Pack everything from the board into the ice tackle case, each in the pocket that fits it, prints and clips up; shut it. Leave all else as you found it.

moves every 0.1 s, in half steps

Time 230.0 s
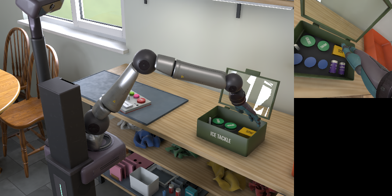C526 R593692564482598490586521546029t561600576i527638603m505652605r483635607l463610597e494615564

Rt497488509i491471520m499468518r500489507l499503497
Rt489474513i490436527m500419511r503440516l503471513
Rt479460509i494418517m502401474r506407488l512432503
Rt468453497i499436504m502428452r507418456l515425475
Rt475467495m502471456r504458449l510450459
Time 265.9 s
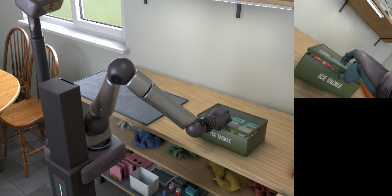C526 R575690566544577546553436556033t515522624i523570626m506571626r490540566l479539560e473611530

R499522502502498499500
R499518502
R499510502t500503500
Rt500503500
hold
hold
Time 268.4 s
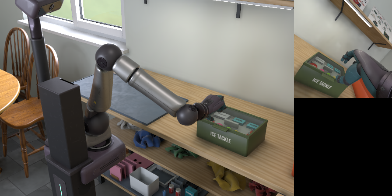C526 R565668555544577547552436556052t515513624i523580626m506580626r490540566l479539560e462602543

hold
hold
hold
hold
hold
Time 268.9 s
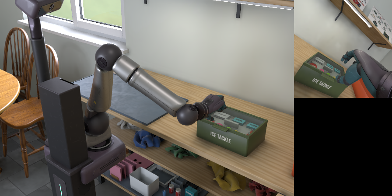C526 R565668555544577547552436556052t515513624i523580626m506580626r490540566l479539560e462602543

hold
hold
hold
hold
hold
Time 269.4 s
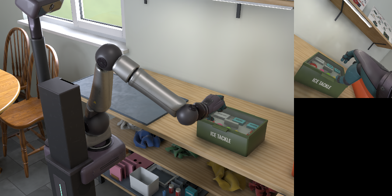C526 R565668555544577547552436556052t515513624i523580626m506580626r490540566l479539560e462602543

done
